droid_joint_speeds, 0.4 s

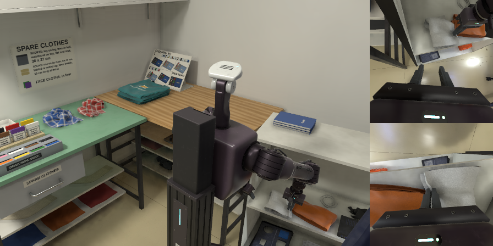R joints 64 14 -102 40 -50 1 -75, 586 -150 461, 10 12 -99, -22 97 9, 3. L joints 79 18 -126 113 -41 -57 -14, 386 11 573, 54 -16 -82, -12 -99 11, 39. Torso joints 529. Base. Camera -848 -666 1661, 65 62 -43, 70 -72 2

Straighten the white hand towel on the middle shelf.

[0.02, 0.04, 0.01, 0.04, -0.02, 0.00, 0.00, 0.82, 0.00, 0.00, 0.00, 0.00, 0.00, 0.00, 0.00, 0.64, 0.000, 0.000, 0.000, 0.000]
